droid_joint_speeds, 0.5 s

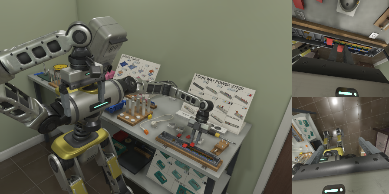R joints 164 40 -115 96 -33 111 -125, 283 -192 471, 0 0 -100, 0 -100 0, 110. L joints 33 71 -32 93 94 -88 105, 408 384 67, 0 -34 -94, 100 4 -1, 19. Torso joints 377. Base. Camera 775 -522 793, -55 70 -45, 77 64 5

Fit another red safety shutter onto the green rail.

[0.00, 0.00, 0.00, 0.00, 0.00, 0.00, 0.00, 0.00, 0.05, -0.06, -0.02, -0.04, -0.05, -0.02, 0.00, 1.00, 0.000, 0.000, 0.000, 0.000]
